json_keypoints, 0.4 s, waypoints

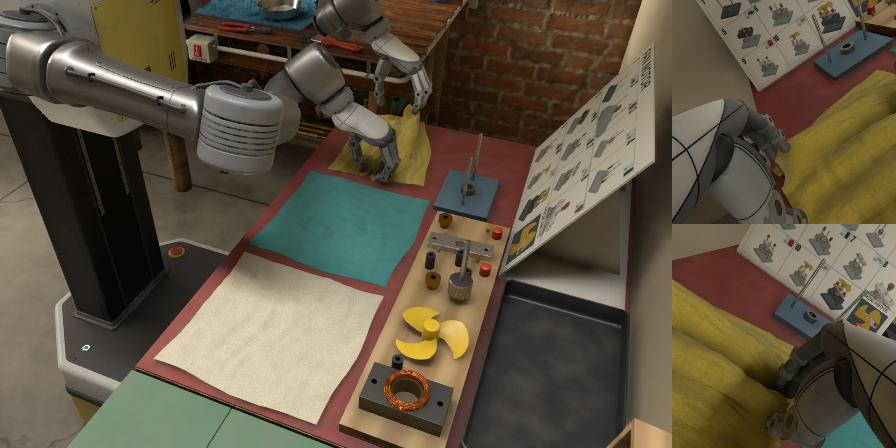R 546 103 17, 3 7 -100, 100 0 3, 24, tips 15 30 134, 25 71 135, 6 70 135, -11 71 131. L 529 303 58, 3 -7 -100, -100 0 -3, 63, tips 12 -11 134, 25 -91 135, 6 -89 136, -11 -91 132. Base. Camera 855 -846 677, -29 72 -63, 92 38 1
{"right": {"points": [542.1, 94.6, 136.4, 523.5, 102.6, 16.1, 567.7, 102.4, 17.3], "thumb": [15.2, 30.1, 133.8], "index": [25.1, 70.6, 135.5], "middle": [6.4, 70.5, 135.3], "ring": [-11.1, 70.8, 131.1]}, "left": {"points": [525.9, 311.9, 177.4, 487.6, 303.1, 56.7, 570.3, 302.8, 58.9], "thumb": [12.1, -10.9, 134.0], "index": [24.8, -90.9, 135.1], "middle": [6.4, -88.8, 135.6], "ring": [-11.4, -90.9, 131.5]}, "base": [0.0, 0.0, 0.000]}

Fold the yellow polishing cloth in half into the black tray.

{"right": {"points": [540.9, 93.5, 131.9, 531.2, 102.5, 12.0, 556.6, 102.5, 12.6], "thumb": [16.3, 45.3, 129.7], "index": [23.9, 60.9, 132.3], "middle": [6.4, 65.5, 133.3], "ring": [-11.1, 64.8, 131.1]}, "left": {"points": [527.2, 312.6, 179.9, 488.4, 303.7, 58.2, 577.5, 303.3, 62.6], "thumb": [11.1, -6.9, 134.0], "index": [23.9, -95.4, 135.1], "middle": [6.4, -94.9, 134.8], "ring": [-11.4, -95.3, 131.6]}}
